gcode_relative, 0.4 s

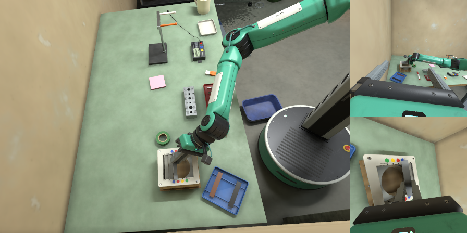R 765 -479 102, 65 -33 -68, 47 -53 71, 17. L 485 -9 380, 52 -85 -7, -86 -51 -6, 110. Camera 903 -284 865, -32 -36 -88, -62 78 -9

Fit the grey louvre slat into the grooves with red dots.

T1 G91 G1 X-1.7 Y-2.0 Z-8.5 A-1.6 B1.4 C1.2 S0.0
